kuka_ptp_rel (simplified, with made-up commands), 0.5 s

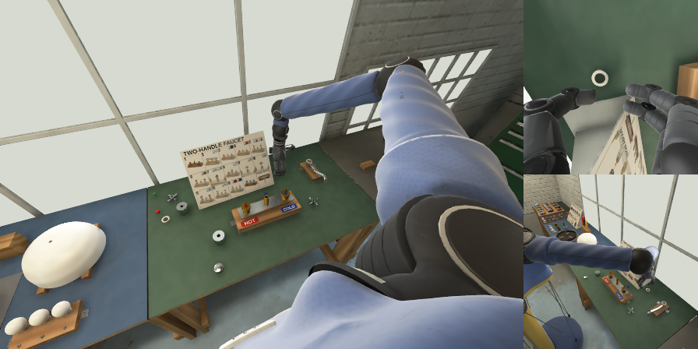R joints 93 60 -121 87 -61 3 -35, 740 -584 62, 0 1 -100, -89 47 0, 42, tips 0 -33 158, 15 32 160, -15 32 161. Torso joints 876. Base. Camera 124 -56 843, 58 -40 -71, -57 -82 0

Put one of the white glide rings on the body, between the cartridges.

PTP_REL {A1 -1.54, A2 -2.39, A3 -1.40, A4 -4.38, A5 2.51, A6 1.85, A7 -14.19}
GRIP(42.3)
